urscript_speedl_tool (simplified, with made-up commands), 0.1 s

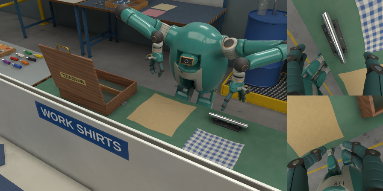R 68 810 1460, -1 100 1, -55 -1 83, 36, tips 0 -28 145, 12 24 146, -12 24 146. L 466 846 1176, 0 100 1, -83 0 -55, 126, tips 0 75 145, 12 -74 147, -12 -74 147. Base. Camera 983, -1 56 83, 100 2 0

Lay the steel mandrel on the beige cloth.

right: speedl(in_tool([0.029, -0.013, 0.137, -0.01, -0.02, 1.95]), a=5)
right: rq_move(170)
right: set_thumb([0.000, 0.000, 0.000])
right: set_index([0.000, 0.000, 0.000])
right: set_middle([0.000, 0.000, 0.000])
left: speedl(in_tool([0.086, -0.054, 0.010, 0.00, 0.03, -0.60]), a=5)
left: rq_move(0)
left: set_thumb([0.000, 0.000, 0.000])
left: set_index([0.000, 0.000, 0.000])
left: set_middle([0.000, 0.000, 0.000])
set_base([0.000, 0.000, 0.00])
